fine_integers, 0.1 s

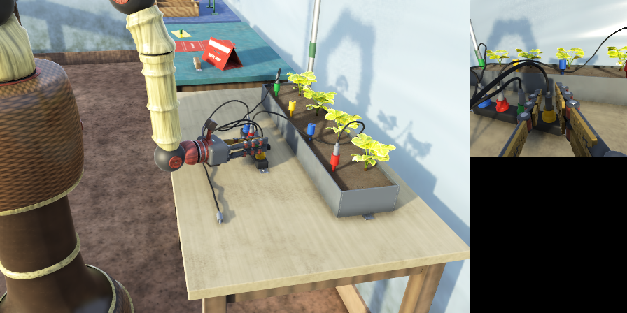R 618 -370 81, 99 -4 -10, -4 -100 0, 25. Base. Camera -43 -1260 670, 47 72 -50, 84 -54 2
61791,-36979,8085,23107,-487,20821,2548,0,0,0

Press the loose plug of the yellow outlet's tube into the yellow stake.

61774,-36953,7994,23112,-496,20818,2539,0,2,-2
